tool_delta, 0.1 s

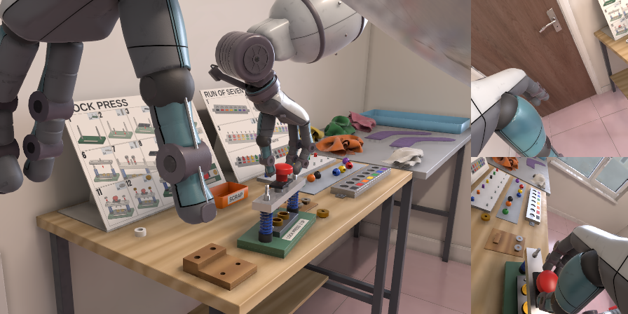R 99 232 859, -1 100 2, 84 -1 55, 36, tips 22 31 153, 34 88 154, 9 87 155. L -86 81 267, 0 100 0, 88 0 -47, 119, tips 22 14 152, 30 -130 154, 6 -130 154. Base. Camera 387, 0 24 97, 100 -2 0

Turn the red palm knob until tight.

R500500503500499461499t499499500i500499500m500500500 L502499500 B500500500
